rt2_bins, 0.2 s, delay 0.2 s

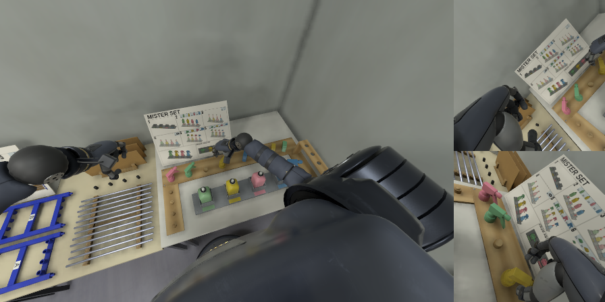R 504 -247 97, 0 0 -100, 90 43 0, 47, tips 15 15 125, 23 78 126, 6 78 125, -10 40 66, -21 39 59. L 500 120 361, 0 0 -100, -88 48 0, 24, tips 16 -20 106, 17 -74 107, 6 -44 74, -10 -40 66, -21 -39 59. Base. Head -31 56. Camera 111 -37 817, 48 -29 -83, -52 -85 0

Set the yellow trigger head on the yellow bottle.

0 128 128 118 128 128 128 154 128 132 128 129 123 128 128 125 128 128 128 128 128 128 128 128 128 128 128 128 128 191 128 128 128 128 128 128 128 128 128 128 128 128 128 128 128 128 128 128 128 128
